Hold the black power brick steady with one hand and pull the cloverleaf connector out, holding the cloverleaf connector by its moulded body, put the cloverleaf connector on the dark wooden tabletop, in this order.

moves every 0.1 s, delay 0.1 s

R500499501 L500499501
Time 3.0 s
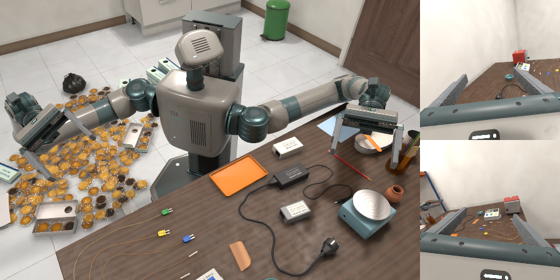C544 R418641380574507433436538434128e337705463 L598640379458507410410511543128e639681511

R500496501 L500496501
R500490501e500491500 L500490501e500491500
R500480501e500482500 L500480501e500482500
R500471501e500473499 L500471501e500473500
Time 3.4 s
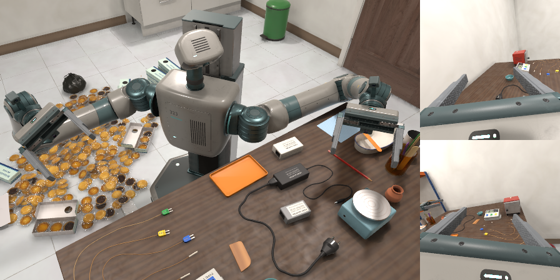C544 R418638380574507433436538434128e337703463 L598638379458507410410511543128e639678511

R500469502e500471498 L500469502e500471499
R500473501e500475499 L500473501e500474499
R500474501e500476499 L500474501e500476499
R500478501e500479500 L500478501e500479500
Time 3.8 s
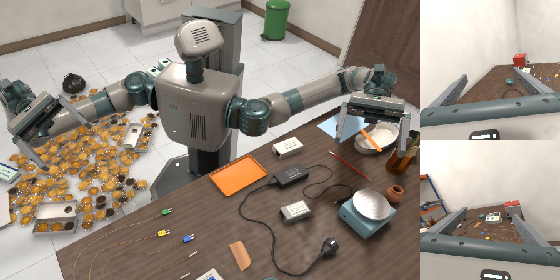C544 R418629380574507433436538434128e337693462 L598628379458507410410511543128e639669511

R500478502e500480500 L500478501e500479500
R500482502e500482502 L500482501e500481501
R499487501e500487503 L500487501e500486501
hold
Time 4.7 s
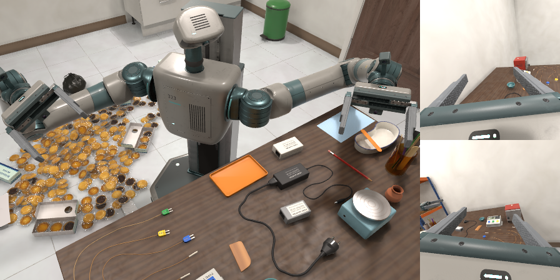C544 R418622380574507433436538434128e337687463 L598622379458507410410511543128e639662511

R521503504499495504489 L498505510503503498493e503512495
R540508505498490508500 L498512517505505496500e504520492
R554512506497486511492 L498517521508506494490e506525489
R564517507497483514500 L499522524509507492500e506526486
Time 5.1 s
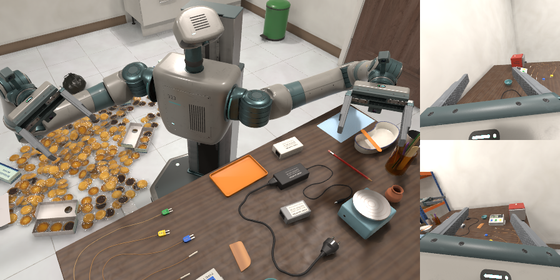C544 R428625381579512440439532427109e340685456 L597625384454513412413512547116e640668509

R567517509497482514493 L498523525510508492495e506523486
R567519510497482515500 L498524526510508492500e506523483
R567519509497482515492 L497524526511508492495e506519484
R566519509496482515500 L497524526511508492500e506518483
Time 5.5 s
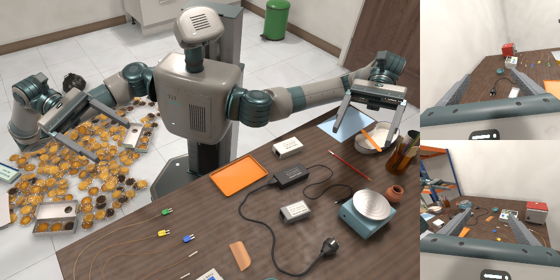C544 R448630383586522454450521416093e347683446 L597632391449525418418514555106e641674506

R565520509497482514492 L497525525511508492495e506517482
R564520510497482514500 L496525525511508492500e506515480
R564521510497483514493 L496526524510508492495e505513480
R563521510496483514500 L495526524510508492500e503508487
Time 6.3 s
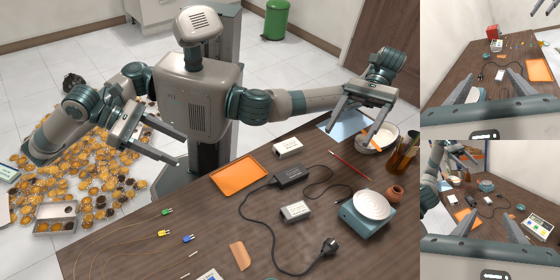C544 R476639387588540476471508405071e365674425 L594644401445545430426514566091e643681498

R492495499501503497500 L503494496
R504498498 L506496497
L503504501501501500500e499497504
Le497492511
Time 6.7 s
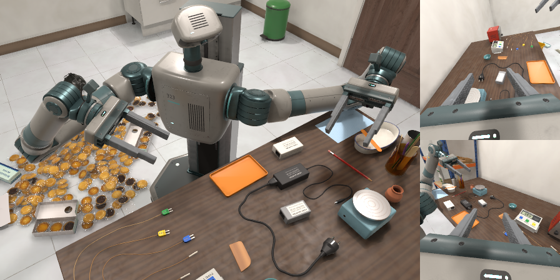C544 R473638387589538475469509405071e363675427 L594643400445544428425514565091e643681498

L502504501e496489515
Le496488514
hold
hold
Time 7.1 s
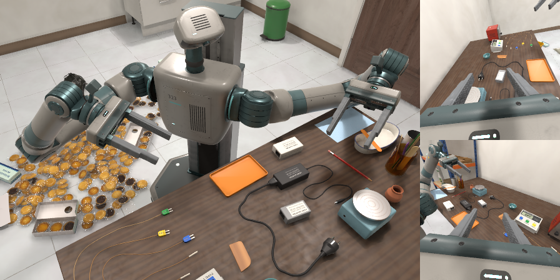C544 R475638386589539475469509405071e363675427 L595644400445545430426513566091e642679501

L499499501
R499500501
R498500501 L499499501e499496503
Le495488515
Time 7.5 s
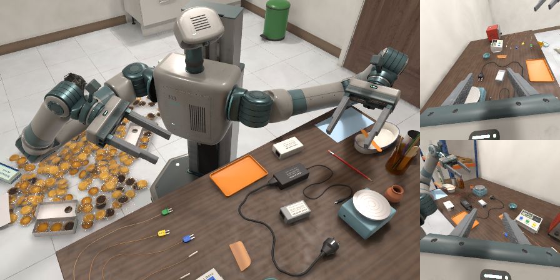C544 R474638386589538475469509405071e363675427 L595644400445544429426513566091e642678503

Le491477523
Le488472529
Le486469529
R500500501 Le487473525
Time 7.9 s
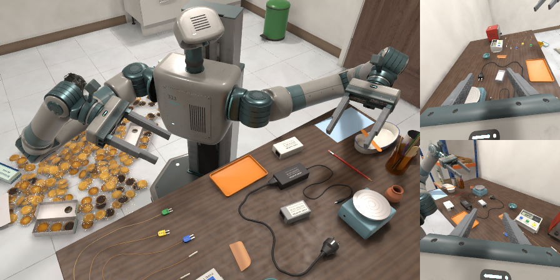C544 R474638386589538475469509405071e363675427 L595644400445545430426513566091e640672509

hold
hold
hold
hold
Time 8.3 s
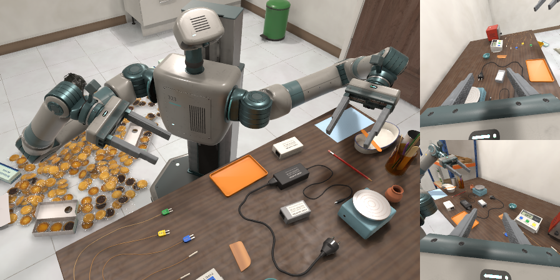C544 R474638386589538475469509405071e363675427 L595644400445545430426513566091e637665515

hold
R508502503500497502500 L493499501503502497500e505493490
R520504504499494504496 L486501500507504494496e511488478
R537509506498490508500 L479508504512507490500e517488465
R551514507497486511493 L477519509515508488500e518492460
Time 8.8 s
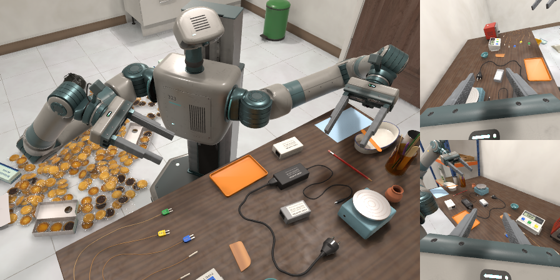C544 R478639387589541478472508404071e365675425 L593644400445550433429513569087e638663513

R559519509497484513500 L480527516517509486500e518499459
R562521510497483514500 L485532521517510486496e514499465
R561523510496483515497 L489535523517510486500
R560524510496482515494 L492536523517510486500
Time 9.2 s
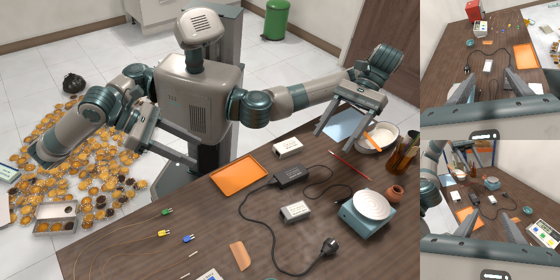C544 R500647389583555495493502400060e385667412 L586655406449572452439509579083e644661498

R559527511496482514500 L494537523518510485500
R557529511497483514497 L495536522518510485497
R556532512496483514500 L495536520517510486500
R554534513496483515500 L495534517514509488500
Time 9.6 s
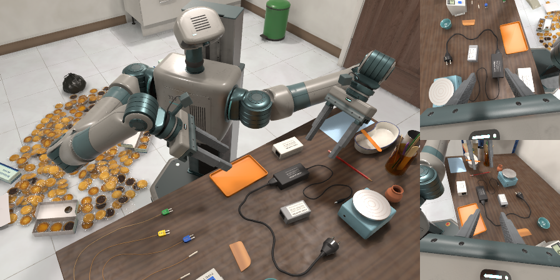C544 R518655392574567507511499401055e401662406 L584666412457586471449503586080e644656495

R551538514496483515500 L495530513511506491500
R548541515496483514500 L495525508507504494500
R542543515496484513500e552488498 L495518504504502497500
R534542514497485512500e546488500 L496511502
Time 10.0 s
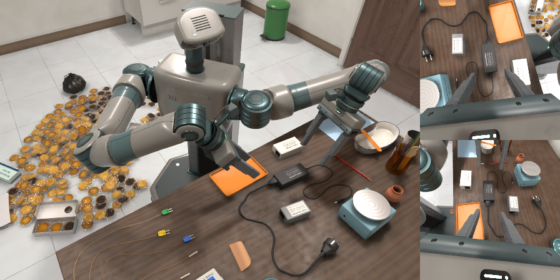C544 R537670396557580519534499406055e427657402 L583677416465593486455497589080e645652491

R523534511497489509500 L497505502
R514524508498492506500
R507513505
L499499501
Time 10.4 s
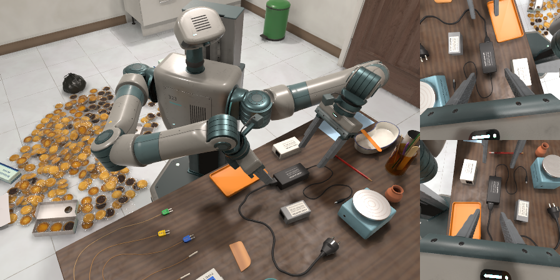C544 R544680399547585523544500410055e436655402 L582679416465593486455497589080e645652491

hold
hold
R499499501
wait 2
R499498502500500501500 L499498502
hold
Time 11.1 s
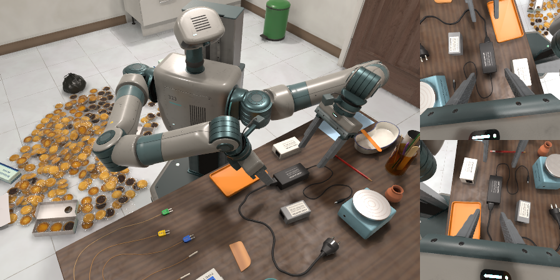C544 R544680399547585523545500410055e436655402 L582679416465593486455497589080e645652491

R499498502
hold
hold
R503504501500500499495e501499500 L498505500500500500496
R507509502499500499486e503499500 L497511499500500500487
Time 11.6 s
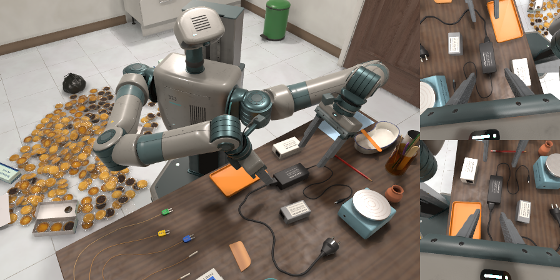C544 R544680399546586523545501411055e436655402 L582678416465593486455497589080e645652491

R511518504499499500500e506505500 L494520497
R515524506499499500496e509510500 L492526496500499500497
R516527508 L490528496
R515526508 L490527496499499500500
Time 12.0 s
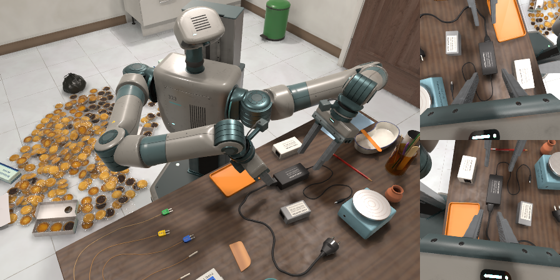C544 R548686400546586523545500411037e439657402 L580686415465593486455496589064e646655490

R512522508 L491523498
R509518506 L492519498
R506512505 L494513499
R504507503 L496508500
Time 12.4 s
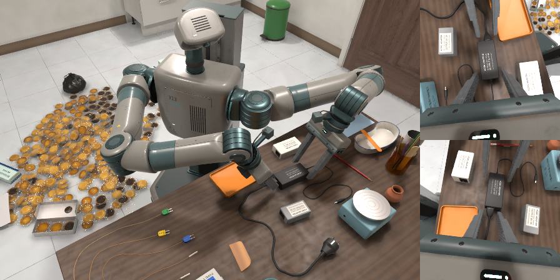C544 R552694403546586523546500411037e441661402 L577694414465593486454497589064e646657490

R502503502
L499501501
R500500501
L499499501500500500460
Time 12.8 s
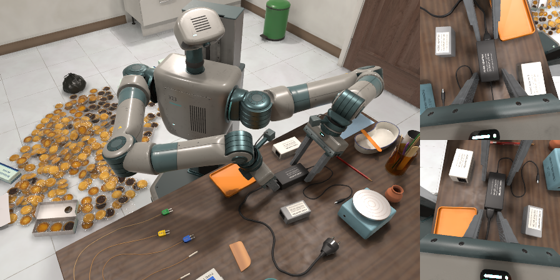C544 R553696403546586523545500411037e441661402 L577695413465593486454497589064e646657490

L499499501500500500460
L499499501500500500460
L499499501500500500490
R499499501500499500463 L500499501500500500490
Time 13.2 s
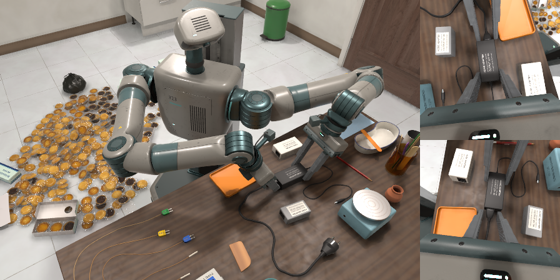C544 R553696403546586523545500411037e441661402 L577695413465593486454497589050e646657490

L500499501500500500490
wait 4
R497499500
R495499499
R491499497
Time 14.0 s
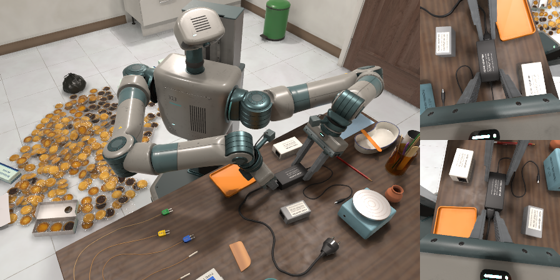C544 R553696403546586524546500411022e441661402 L577695413465593485454497589050e646657490

R488499495
R485499493
R484499492
R483499491 L503499503
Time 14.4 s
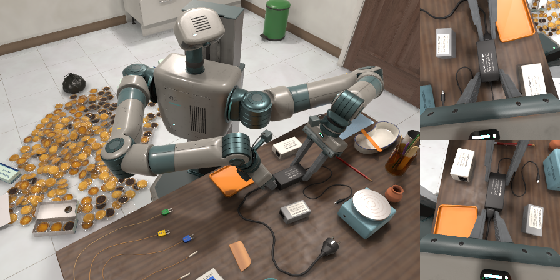C544 R551696402547585524546500411022e439662402 L576695413464592485454497589050e646657490

R486499494
R491499496
R493501498
hold
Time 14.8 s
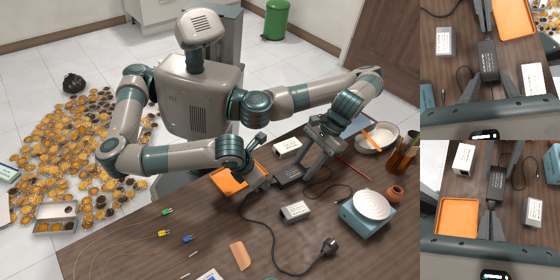C544 R547695400546585524546500411005e436662402 L577695413465592485454497589050e646657490

hold
hold
hold
R500499501500500500500
hold
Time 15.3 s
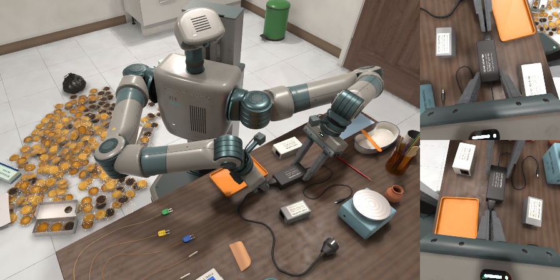C544 R546696400547585524546500411005e435663402 L576695413465592485454497589050e646657490

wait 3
R499499501500500500500
hold
hold
R499499501
R499499501500500500529
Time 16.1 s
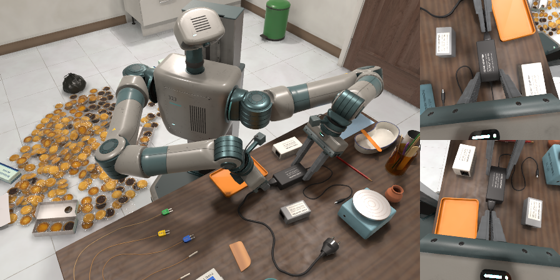C544 R547695400547585525546500411005e436663402 L577695413465592485454497589050e646657490

hold
hold
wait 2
R500500501499500502500
R500501501498501504500
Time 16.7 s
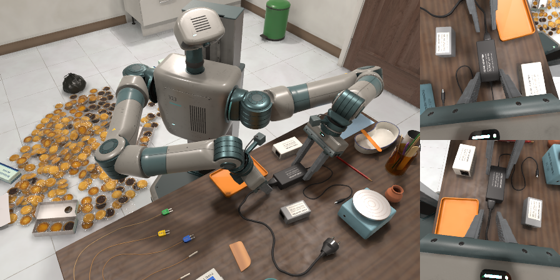C544 R547695400547585525546500411034e436663402 L577695413465592485454497589050e646657491

R504502503497501505500
R509502506496501506500
R512502508496500506500e519475504
R512501508497500505500e516462506
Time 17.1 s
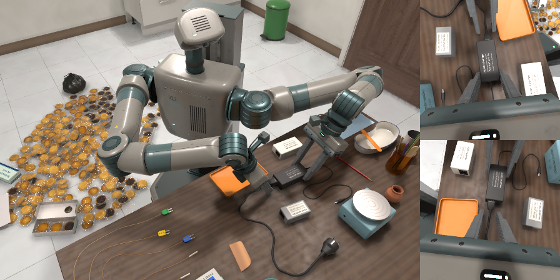C544 R549696401542588522546500411034e440658402 L577695413465592485454497589050e646657490

R509500505498500504500e510457508
R505500503e506461508
R503499502499500501500e504475506
hold
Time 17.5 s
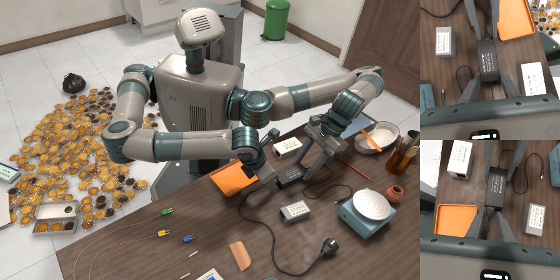C544 R552697402538590520546500411034e443647404 L577695413465592485454497589050e646657490

hold
hold
R499500501500500500466
hold
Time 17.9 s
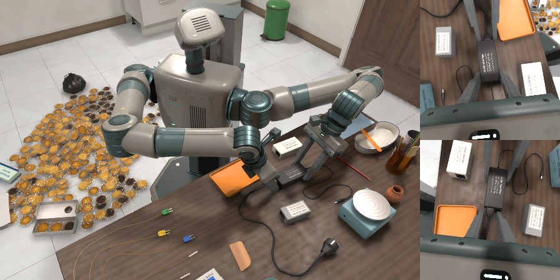C544 R552697402538590519546500411034e443644405 L577695413465592485454497589050e646657490

hold
hold
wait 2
R500499501500501500510
R500499501500501500508
